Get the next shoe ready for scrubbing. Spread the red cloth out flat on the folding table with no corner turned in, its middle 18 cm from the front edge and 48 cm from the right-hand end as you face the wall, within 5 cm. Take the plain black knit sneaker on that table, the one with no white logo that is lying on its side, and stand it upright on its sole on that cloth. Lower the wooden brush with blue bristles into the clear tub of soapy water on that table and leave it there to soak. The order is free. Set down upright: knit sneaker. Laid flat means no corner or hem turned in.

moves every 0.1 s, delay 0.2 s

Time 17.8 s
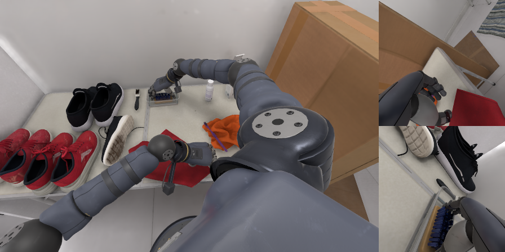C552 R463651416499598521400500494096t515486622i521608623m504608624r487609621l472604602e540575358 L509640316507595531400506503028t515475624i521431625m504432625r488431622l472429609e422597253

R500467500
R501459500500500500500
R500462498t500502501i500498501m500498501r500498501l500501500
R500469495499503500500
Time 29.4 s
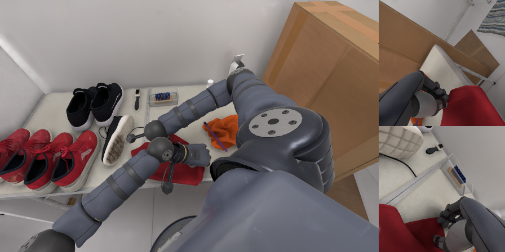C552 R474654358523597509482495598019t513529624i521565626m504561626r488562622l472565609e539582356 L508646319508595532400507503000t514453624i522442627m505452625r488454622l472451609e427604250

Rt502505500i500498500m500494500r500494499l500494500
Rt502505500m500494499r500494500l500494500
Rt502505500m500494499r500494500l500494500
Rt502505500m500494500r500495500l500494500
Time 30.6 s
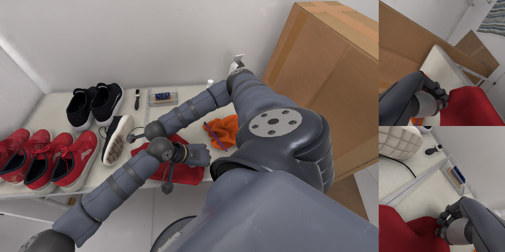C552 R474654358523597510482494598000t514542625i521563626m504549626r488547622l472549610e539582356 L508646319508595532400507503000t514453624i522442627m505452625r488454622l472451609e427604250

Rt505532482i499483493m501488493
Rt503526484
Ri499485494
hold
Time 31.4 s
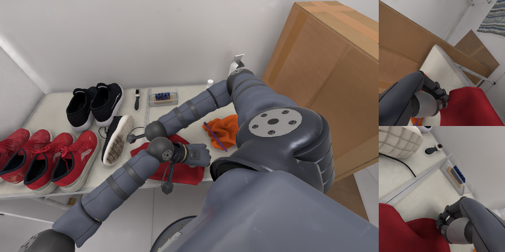C552 R474654358523597510482494598000t516552621i522558624m505546625r488548622l472550610e539582356 L508646319508595532400507503000t514453624i522442627m505452625r488454622l472451609e426604250

R500483499t502521488i498485494m500492495
R501479499t501516491i498488495m499493496e500489503
R500479500t502518490i498486495
R500486500t504520488i498484494m501496498
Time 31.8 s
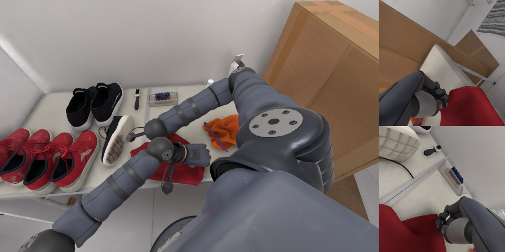C552 R475649357523597509482495598000t515554620i522559625m504543623r488548622l472550610e540579357 L508646318508595531400507503000t514453624i522442627m505452625r488454622l472451609e427604250

Rt504522487i498483493m501500498r500503500l500503500
Rt504521487
hold
hold
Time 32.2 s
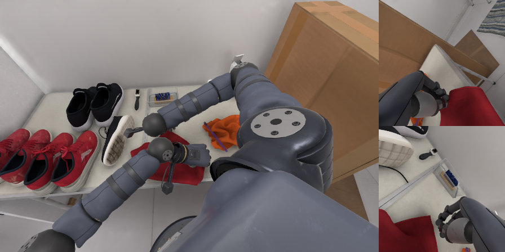C552 R475644357523597509482495598000t516555620i522560625m504542622r488549622l472551610e541578357 L508646318508595531400507503000t514453624i522442627m505452625r488454622l472451609e427604250

R500502500500499502500t502510493i499487496m500503501r500502500l500502500
R499505500499498505500t500493500i499493499m499509503r500505500l500505500
R500506500498497506500t498477504i500502501m499517505r500507499l500508500
R500506500498496506500t498479504i500500501m499513504r500506500l500506500
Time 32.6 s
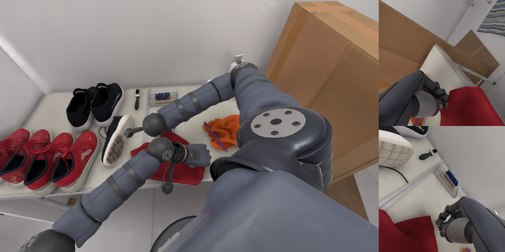C552 R475645357520598509481495598000t516554619i522560626m505543621r488553622l472555610e543578357 L508646318508595531400507503000t514453624i522442627m505452625r488454622l472451609e427604250

R499506500498497506500t498478503i500507501m500513503r500508500l500506500
R499506500498497505500t499490501i500503500m500507501r500505500l500504500
R499506500498497506500t500491501i499507500m500510501r500509500l501508500
R500506501498497506500t500496501i500503500m500506501r500505500l500506500
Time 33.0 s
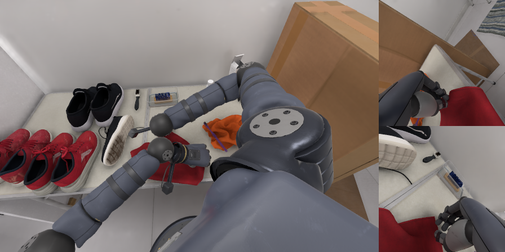C552 R474648357512599507477496597013t514532623i522563627m504558625r488560622l472562610e547577356 L508646318508595531400507503000t514453624i522442627m505452625r488454622l472451609e427604250

R500506501498497506500t501493501i500507500m500508500r500508500l500508500
R499506500498497505500t501498500i500502499m500503499r500503500l500503500
R499508500499498504500t501496500i500504499m500505499r500504500l500504500
R499509500t500498500i499501499
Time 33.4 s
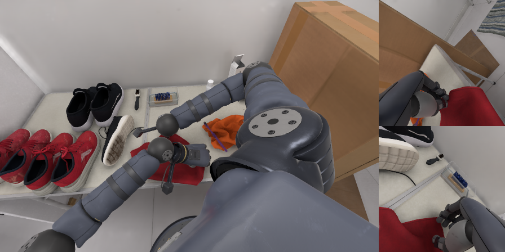C552 R474650357504600505473497596028t515525624i522569626m504568626r488568622l472570610e552576355 L508646318508595531400507503000t514453624i522442627m505452625r488454622l472451609e427604250

R500511500
R500511499
R500507500
hold
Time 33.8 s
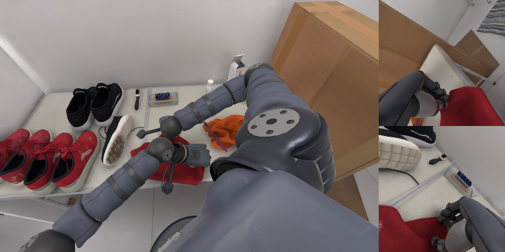C552 R473654357501600504472496596033t514523624i521570625m504571625r487571622l472573610e552578355 L508646319508595532400507503000t514453624i522442627m505452625r488454622l472451609e427604250

Rt502499501
Rt502502500i500499500r500495500l500495500
Rt502506500i500497500m500499500
R501506500t502513498i500494499m500497500
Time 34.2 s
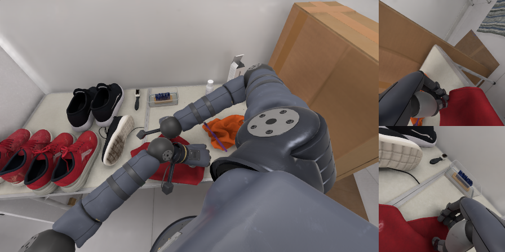C552 R473654357501600504472497596033t514523624i521570625m504571625r487571622l472573610e552578355 L508646319508595532400507503000t514453624i522442627m505452625r488454622l472451609e427604250

R502506500t503521495i500490498m500495499
R502506499t504528491i500485496m500492498r500498500l500498500
Rt503519493m500493498r500497500l500497500
R501504497t501512495i500491497m500493499r500496500l500496500
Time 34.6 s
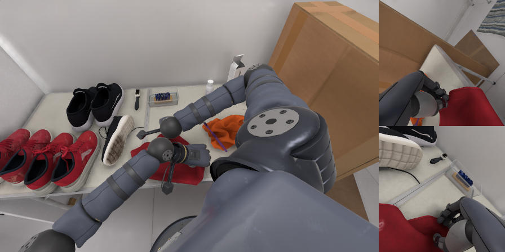C552 R473655357501600504472496596006t516542620i521560623m504566624r488566622l472568610e552578355 L508646319508595531400507503000t514453624i522442627m505452625r488454622l472451609e427604250

R501503496t501509497i499492498r500495500l501496500
Rt501510496i499491498m500497500l501496500
R501504497i499490498m500497500r500496500l500497500
R502504497t502516493i500486496m500495499l500497500
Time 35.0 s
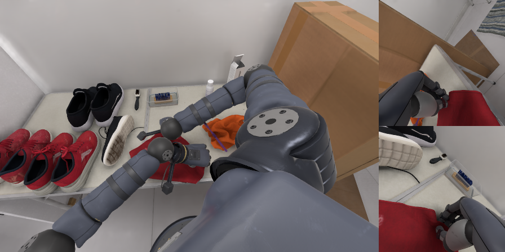C552 R473655357500600505472496596000t517545619i521560623m504560623r488561622l472563610e552578355 L508646319508595531400507503000t514453624i522442627m505452625r488454622l472451609e427604250

R503504496t502518491i500484495m501494499r500497500
R503504496t502520490i500483494l500497500
R502505496m500495498r500497500
R501505496t502520490i498482494m500494498l500497500
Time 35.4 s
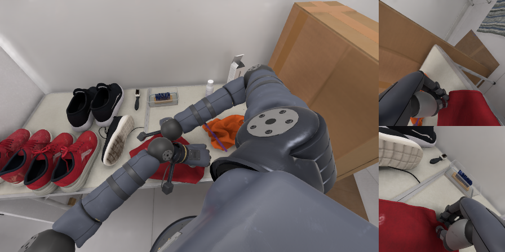C552 R473654356500600505472495596000t517545620i521560624m504557623r488558622l472560610e552578355 L508646319508595531400507503000t514453624i522442627m505452625r488454622l472451609e427604250

Rt502521490r500498500
Rt502521489i498481493r500498500
Rt503522488m500493497r500498500l500498500
Ri499480492r500498500
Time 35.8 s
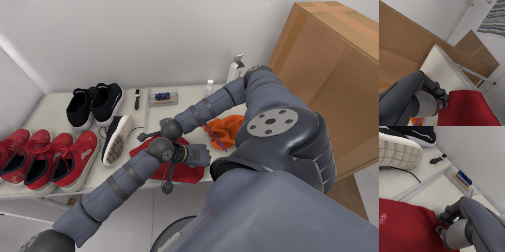C552 R473654355500600505472495596000t516545621i521559625m504557624r488554622l472557610e552579355 L508646319508595532400507503000t514453624i522442627m505452625r488454622l472451609e427604250

hold
Rt503523488
R503505499
R503503499
R503496499i501479492m501493497l500499500 L500496501
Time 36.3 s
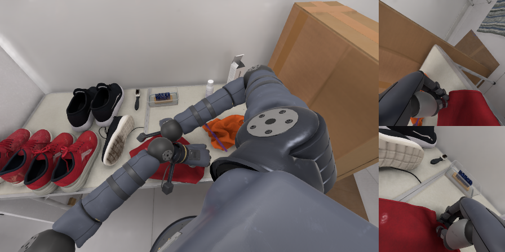C552 R473654355500600505472495596000t515546621i519560625m503556624r488553622l472555610e552579355 L508646319508595532400507503000t514453624i522442627m505452625r488454622l472451609e427604250

R501487500r500499500 L498492500
R497477502m501492497 L496486499
R494471503t502523488e501486505 L493482498
R493468505i494481492r500499500l500499500 L491479498e488489503
